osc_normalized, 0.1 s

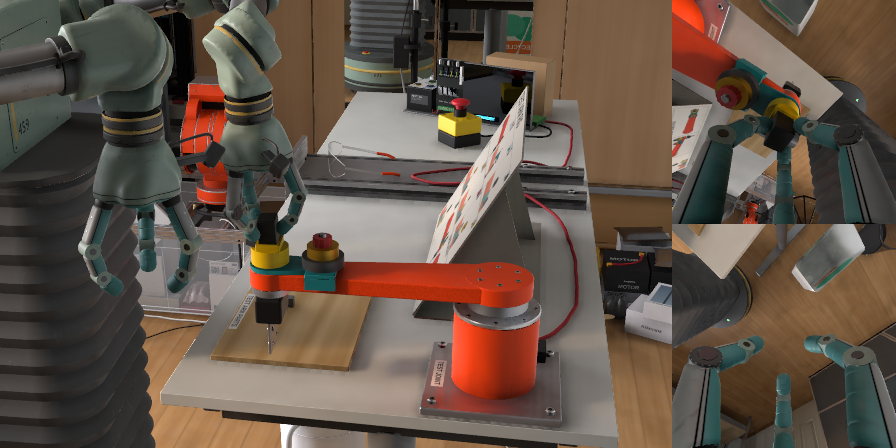R 387 -399 272, 0 0 -100, 24 -97 0, 54, tips 0 -35 147, 30 17 146, -31 17 146. L 461 -139 225, 6 8 -99, -47 -88 -10, 29, tips 0 21 146, 20 -12 146, -20 -11 146. Base. Camera 712 -1335 723, -12 92 -38, 99 13 -1

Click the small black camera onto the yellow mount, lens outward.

[0.000, 0.000, 0.000, 0.000, 0.000, 0.000, 0.24, 0.000, 0.000, 0.000, 0.000, 0.000, 0.000, 0.000, 0.000, 0.000, 0.005, 0.002, -0.003, -0.013, 0.007, 0.000, 0.81, 0.000, 0.000, 0.000, 0.000, 0.000, 0.000, 0.000, 0.000, 0.000, 0.000, 0.000, 0.000]
